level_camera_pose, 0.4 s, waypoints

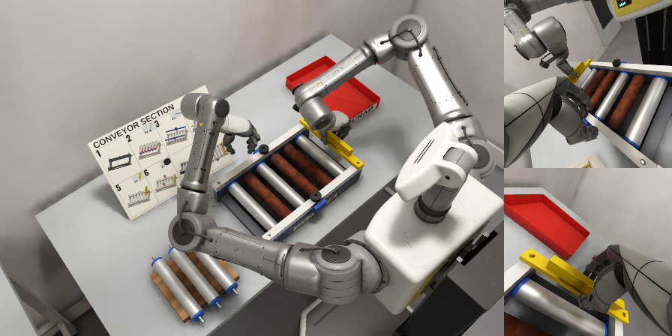R 233 1173 957, 1 100 0, 77 -1 64, 36, tips 14 24 134, 25 75 135, 6 77 135, -11 77 131. L -67 1101 852, 0 100 0, -98 0 -20, 38, tips 14 -24 134, 25 -77 135, 6 -79 135, -11 -80 131. Base. Camera 1303, -2 82 58, 100 3 0
R558793489501600500577499564036t500500500i500500500m500500500r500500500 L483775463500600500402500480038t500500500i500500500m500500500r500500500 B500500500

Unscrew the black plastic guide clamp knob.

R558793489500600500576500565029t500502501 L496786476500600501410500544041t500502500i500498500m500500501
